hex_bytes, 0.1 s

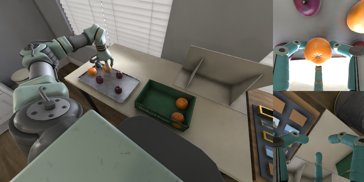R 471 377 13, 0 100 0, -90 0 44, 48, tips 0 -32 132, 28 16 133, -27 16 133. L -209 476 573, 0 100 0, -100 0 10, 52, tips 0 36 146, 32 -19 146, -26 -14 146. Base. Head 36 52. Camera 526, 0 79 61, 100 0 0

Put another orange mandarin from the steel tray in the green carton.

800800800800800800A838008008008008008008008008008057FD753800800800BC7800800800800800800800800800800800800800800
